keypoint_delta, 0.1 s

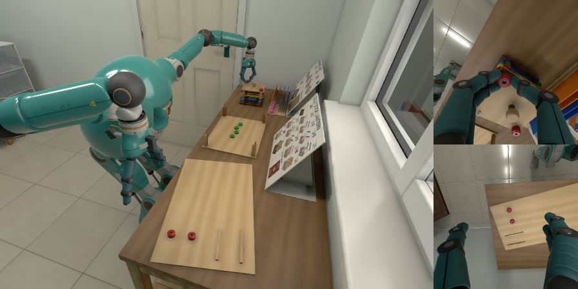R -173 415 443, 0 100 0, 31 0 95, 126, tips 0 -75 146, 12 74 147, -12 74 147. L 223 541 1553, 1 100 -1, 96 0 27, 15, tips 0 16 145, 12 -16 146, -12 -16 146. Base. Camera 666, 2 57 82, 100 -3 0

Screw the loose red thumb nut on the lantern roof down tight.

R500500500 L500500500486500486514500514t500494498i500504499m500504499 B500500500
